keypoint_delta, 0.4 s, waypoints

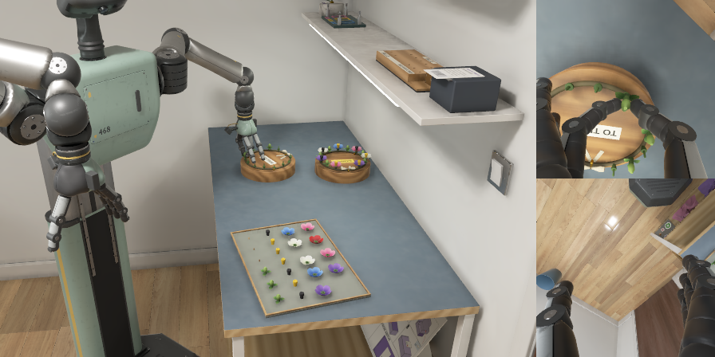R -360 551 896, 0 100 0, 60 0 80, 126, tips 0 -75 145, 23 74 147, 0 74 147, -23 74 147. L -96 860 1960, -1 100 0, -61 -1 79, 8, tips 0 14 144, 23 -89 140, 0 -12 146, -23 -88 140. Base. Camera 944, 0 45 89, 100 1 0

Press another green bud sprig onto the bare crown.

R500500500500500500500500500 L499509500505501493495501506t500494498i500505503m500510496r500506503 B500500500
